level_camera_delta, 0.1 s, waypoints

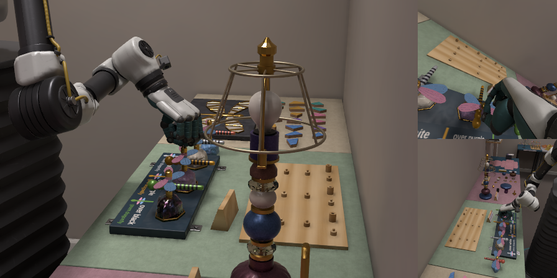R -57 417 1240, 0 100 0, 91 0 -41, 0, tips 18 39 107, 19 52 108, 7 43 74, -10 40 66, -21 39 59. Base. Camera 526, 0 30 95, 100 0 0

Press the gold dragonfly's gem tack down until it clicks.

R500506500500501500500t500502498i501497498m500500499r500500500l500500500 B500500500
